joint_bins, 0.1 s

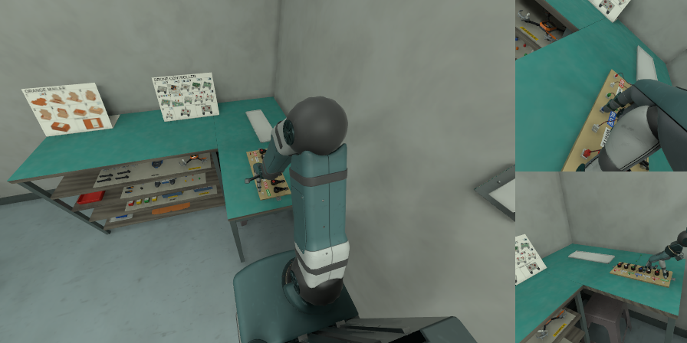R joints -1 23 132 -13 5, 531 23 69, 3 5 -100, 100 -6 2, 68, tips 15 -9 124, 15 104 124, 7 44 74. Torso joints 618. Base. Head -14 49. Camera 16 154 746, 64 -16 -75, -25 -97 0

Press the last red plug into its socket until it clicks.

128 128 128 128 128 192 128 128 128 128 128 128 128 128 128 128 128 128 128 128 128
